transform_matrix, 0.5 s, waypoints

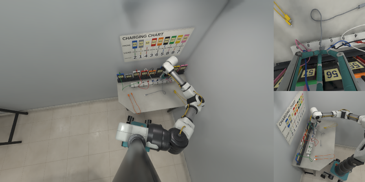R 626 -172 83, 4 1 -100, 37 93 2, 0, tips 0 -4 201, 6 5 200, -6 5 200. Base. Camera 39 4 1078, 35 8 -93, 20 -98 0
matrix: -0.929 0.369 0.036 0.626 0.370 0.929 0.005 -0.172 -0.032 0.018 -0.999 0.083; gripper: 0.000; thumb: 0.000 -0.004 0.201; index: 0.006 0.005 0.200; middle: -0.006 0.005 0.200
base: 0.000 0.000 0.000

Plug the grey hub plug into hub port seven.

matrix: -0.929 0.369 0.037 0.629 0.370 0.929 0.005 -0.172 -0.033 0.018 -0.999 0.083; gripper: 0.013; thumb: 0.000 0.012 0.194; index: -0.010 -0.006 0.192; middle: 0.011 -0.007 0.192
